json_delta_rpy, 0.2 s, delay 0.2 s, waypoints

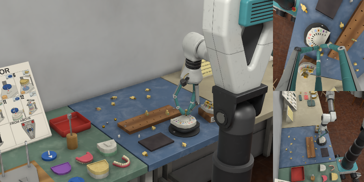R 398 -172 65, 10 -1 -99, 99 -8 10, 6, tips 0 -2 198, 12 6 199, -11 7 199. Base. Camera -753 878 869, 74 -52 -42, -58 -82 -1

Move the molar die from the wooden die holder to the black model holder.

{"arm": {"position": {"x": 0.0, "y": 0.0, "z": -1.6}, "rotation": {"roll": 0.0, "pitch": 0.3, "yaw": 0.0}, "grip": 0.00, "thumb": {"thumb_x": 0.0, "thumb_y": 4.6, "thumb_z": -2.1}, "index": {"index_x": -9.2, "index_y": -2.9, "index_z": -2.6}, "middle": {"middle_x": 10.7, "middle_y": -3.4, "middle_z": -3.3}}}
